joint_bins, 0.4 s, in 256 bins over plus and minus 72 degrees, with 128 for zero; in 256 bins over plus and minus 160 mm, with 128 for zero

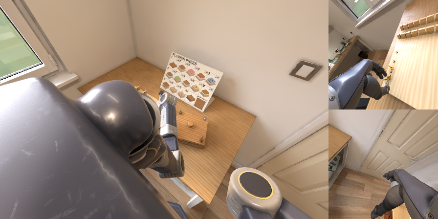R joints -46 68 81 127 -41 -98 -67, 421 -256 1134, 0 0 -100, 100 0 0, 96, tips 15 -12 123, 21 106 124, 4 106 125, -13 107 122, -28 104 102. L joints 2 22 57 79 -55 -94 94, 245 518 884, 0 0 -100, 90 -44 0, 25, tips 15 -27 124, 24 -67 125, 6 -67 125, -9 -40 66, -22 -39 59. Torso joints 730. Base. Head 58 50. Camera 74 67 1587, 34 54 -77, 85 -53 0

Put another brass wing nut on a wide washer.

128 128 128 128 128 128 128 255 128 128 128 128 128 128 128 128 128 128 128 128 128 128 128 132 125 132 130 130 128 131 68 128 128 128 128 128 128 128 128 128 128 128 128 128 128 128 128 128 128 128 128 128
